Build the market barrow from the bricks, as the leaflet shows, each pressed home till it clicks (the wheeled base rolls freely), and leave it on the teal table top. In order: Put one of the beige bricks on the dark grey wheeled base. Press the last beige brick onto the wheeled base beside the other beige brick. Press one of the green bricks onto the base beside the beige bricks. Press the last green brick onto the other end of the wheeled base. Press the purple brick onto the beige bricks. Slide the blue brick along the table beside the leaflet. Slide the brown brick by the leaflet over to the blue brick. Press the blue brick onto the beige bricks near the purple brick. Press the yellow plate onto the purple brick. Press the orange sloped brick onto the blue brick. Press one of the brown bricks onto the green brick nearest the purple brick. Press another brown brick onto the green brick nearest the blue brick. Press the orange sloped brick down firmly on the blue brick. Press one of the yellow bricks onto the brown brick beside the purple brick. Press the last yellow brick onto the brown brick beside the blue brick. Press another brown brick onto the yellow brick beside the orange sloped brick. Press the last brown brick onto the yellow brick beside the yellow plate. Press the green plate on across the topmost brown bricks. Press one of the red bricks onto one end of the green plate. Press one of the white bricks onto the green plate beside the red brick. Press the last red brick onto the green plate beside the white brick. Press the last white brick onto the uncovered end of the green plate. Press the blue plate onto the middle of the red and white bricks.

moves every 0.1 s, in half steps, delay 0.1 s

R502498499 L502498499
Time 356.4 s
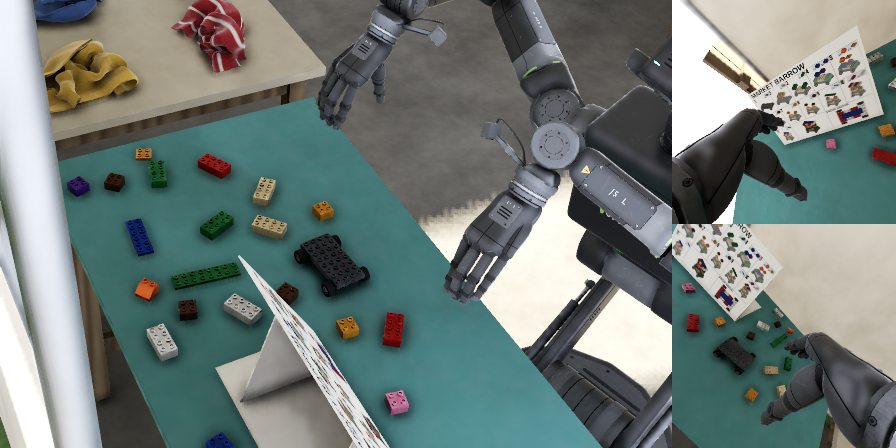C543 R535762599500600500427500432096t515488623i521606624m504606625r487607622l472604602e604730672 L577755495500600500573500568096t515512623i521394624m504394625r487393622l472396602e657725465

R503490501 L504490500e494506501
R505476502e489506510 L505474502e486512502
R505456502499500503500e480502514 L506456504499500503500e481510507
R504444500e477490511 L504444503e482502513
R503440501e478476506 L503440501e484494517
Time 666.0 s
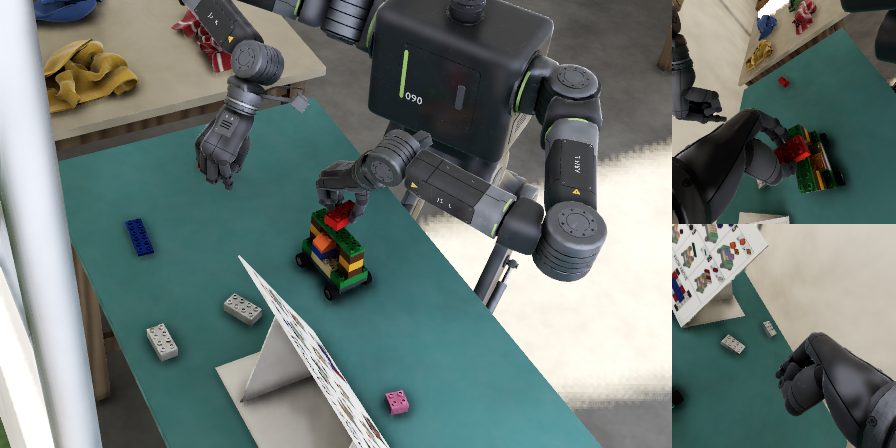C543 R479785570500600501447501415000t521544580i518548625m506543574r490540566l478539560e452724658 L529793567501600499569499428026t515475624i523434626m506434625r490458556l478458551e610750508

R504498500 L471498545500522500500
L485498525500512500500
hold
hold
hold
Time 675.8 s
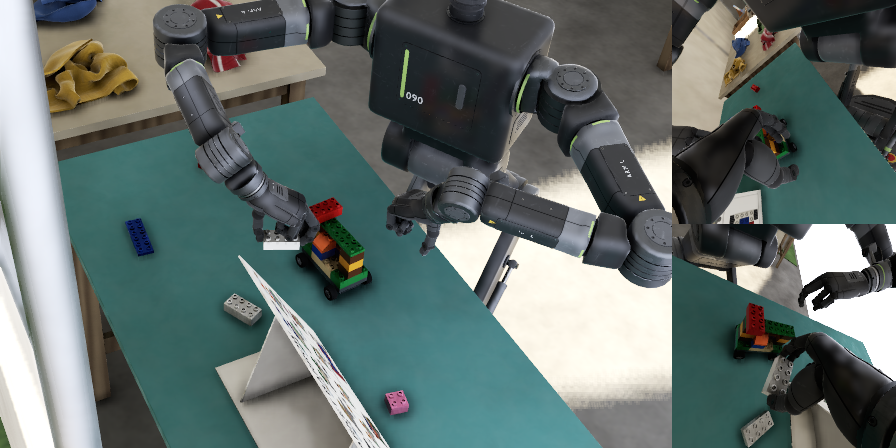C543 R506797554499600500599501511058t515510624i524582625m507583625r490542556l478542551e454742619 L563797554500600500556500417044t515483624i523424626m507423625r490460566l479460559e647753510

R587466561502444499500e517488461
R580474557502448499500e516490464
R565490547502458499500
R548502535501470497500
R527506520499484498500
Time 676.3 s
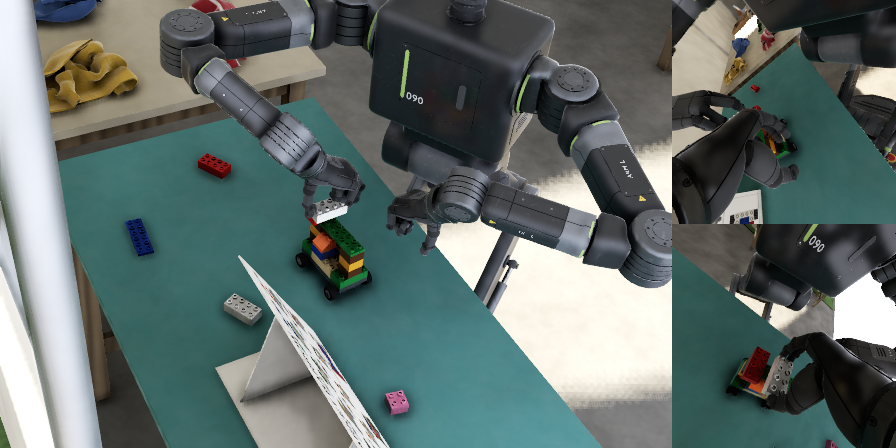C543 R524791566499600500587500550058t515510624i524582625m507583625r490542556l478542551e458739610 L563797554500600500556500417044t515483624i523424626m507423625r490460566l479460559e647753510

R511502508500494500500
Rt503527496m499488498r500501500
hold
hold
R502512504
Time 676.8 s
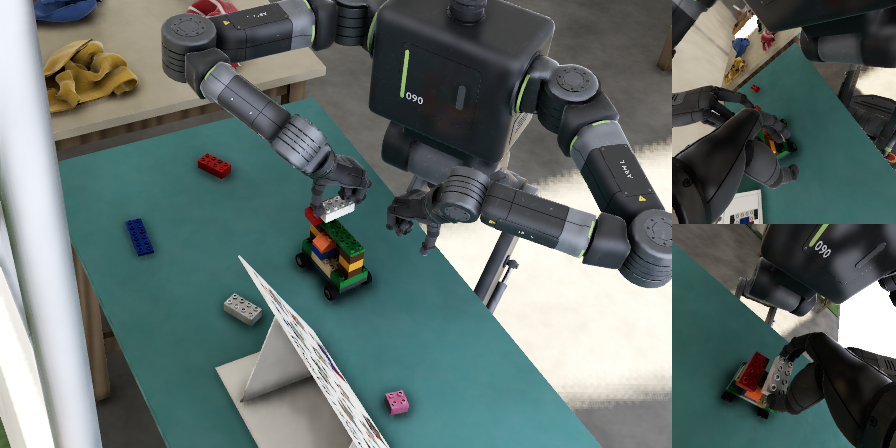C543 R528792569500600501583500556058t516510624i524583625m506583625r490543556l478542551e459740608 L563797554500600500556500417044t515483624i523424626m507423625r490460566l479460559e647753510

R503526505500502500500
R501532506
R500526504
R499518503
R499512503
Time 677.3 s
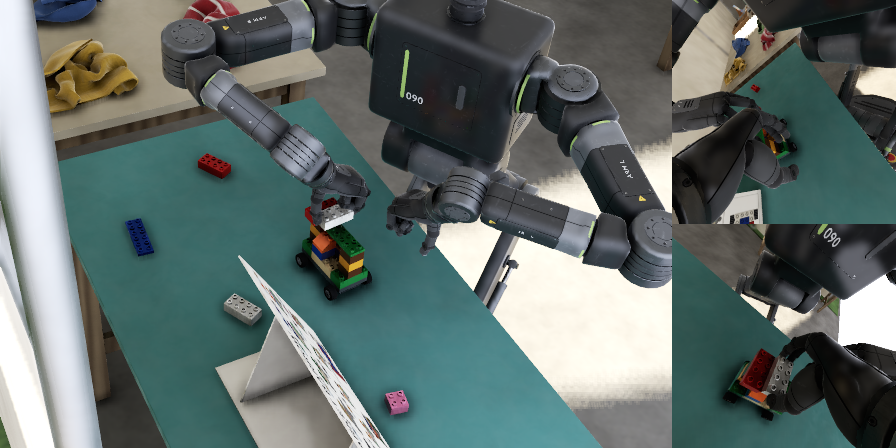C543 R528798569500600501583500555058t516510624i524583625m506583625r490543556l478542551e459743609 L563797554500600500556500417044t515483624i523424626m507423625r490460566l479460559e647753510

R499510503
R499510503e497498504
R501510502
R501508502
R499512503
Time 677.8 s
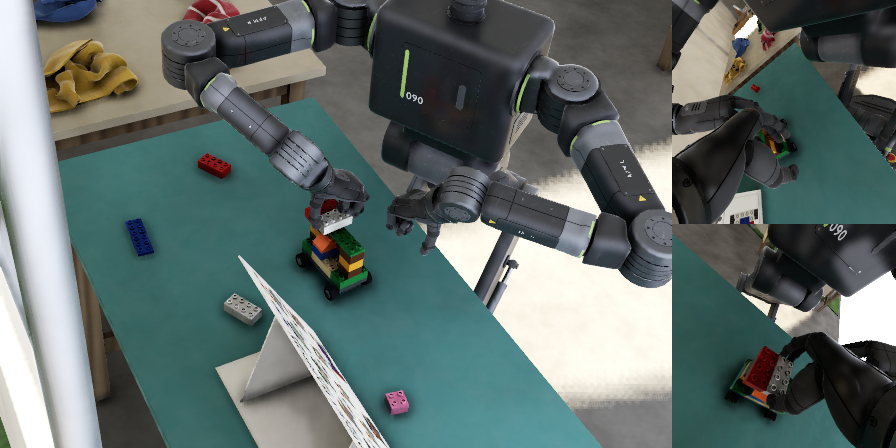C543 R527801569500600501583500555058t516510624i524583625m506583625r490543556l478542551e459744609 L563797554500600500556500417044t515483624i523424626m507423625r490460566l479460559e647753510

R499514503
R499514503
hold
hold
R497514504t502532494i498483498m500485497 L510498517
